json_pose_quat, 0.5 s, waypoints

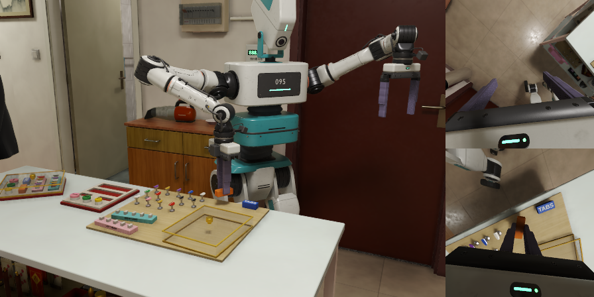R 345 -347 65, 1 0 -100, 100 8 1, 21. L 521 235 313, 0 0 -100, 0 -100 0, 128. Base. Camera 1497 -923 538, -87 43 -25, 44 90 0
{"right": {"position": [0.345, -0.347, 0.065], "rotation": [0.002, 0.679, 0.734, 0.002], "gripper": 0.021}, "left": {"position": [0.521, 0.235, 0.313], "rotation": [0.000, -1.000, 0.000, 0.000], "gripper": 0.128}, "base": [0.000, 0.000, 0.000]}

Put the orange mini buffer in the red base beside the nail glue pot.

{"right": {"position": [0.304, -0.417, 0.114], "rotation": [0.002, 0.746, 0.666, 0.001], "gripper": 0.018}}
